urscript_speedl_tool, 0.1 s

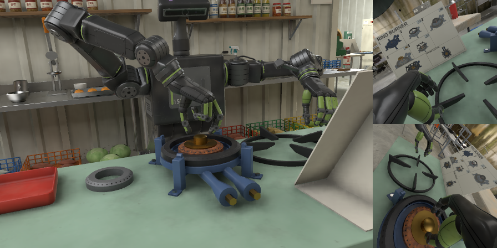R 23 213 778, 0 100 0, 99 0 -13, 43, tips 15 18 124, 24 77 125, 6 76 126, -10 41 66, -21 39 60. L 368 250 930, -16 97 -21, -31 15 94, 32, tips 15 -23 124, 21 -71 125, 4 -70 125, -12 -71 121, -27 -73 110. Base. Camera 325, -1 25 97, 100 5 0

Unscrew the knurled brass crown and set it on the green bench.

speedl(in_tool([0.002, 0.003, 0.067, 0.00, 0.00, 0.00]), a=5) # right
rq_move(166) # right
set_thumb([-0.002, -0.009, 0.004]) # right
set_index([0.004, -0.011, 0.000]) # right
set_middle([0.000, -0.014, 0.004]) # right
set_ring([0.000, 0.000, 0.012]) # right
set_little([0.000, 0.000, 0.000]) # right
speedl(in_tool([0.000, 0.000, 0.000, 0.00, 0.00, 0.00]), a=5) # left
rq_move(170) # left
set_thumb([0.000, 0.000, 0.000]) # left
set_index([0.000, 0.000, 0.000]) # left
set_middle([0.000, 0.000, 0.000]) # left
set_ring([0.000, 0.000, 0.000]) # left
set_little([0.000, 0.000, 0.000]) # left
set_base([0.000, 0.000, 0.00])
